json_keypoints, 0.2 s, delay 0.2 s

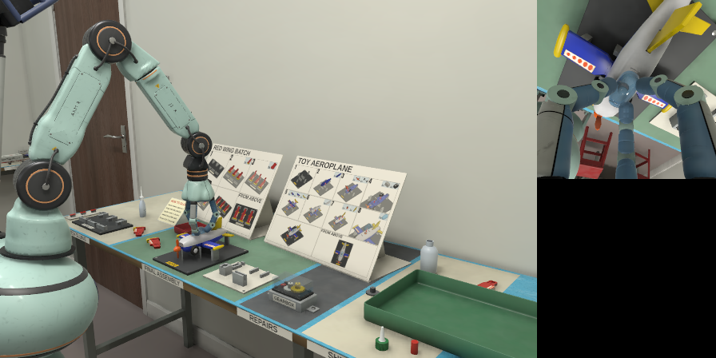R 355 -102 89, 0 1 -100, 4 -100 -1, 25, tips 0 -20 147, 18 10 146, -18 10 146. Base. Camera -476 -1157 518, 72 67 -21, 68 -73 -2
{"arm": {"points": [355.5, -103.4, 208.7, 354.2, -79.2, 89.0, 355.8, -124.0, 88.4], "thumb": [0.0, -20.4, 146.5], "index": [17.7, 10.0, 145.7], "middle": [-18.1, 10.0, 146.1]}, "base": [0.0, 0.0, 0.000]}

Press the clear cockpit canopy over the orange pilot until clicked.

{"arm": {"points": [355.4, -103.4, 206.6, 354.4, -86.5, 86.8, 355.6, -116.7, 86.4], "thumb": [0.0, -3.5, 138.5], "index": [3.9, -2.3, 137.7], "middle": [-3.0, -3.0, 137.1]}, "base": [0.1, 0.0, 0.000]}
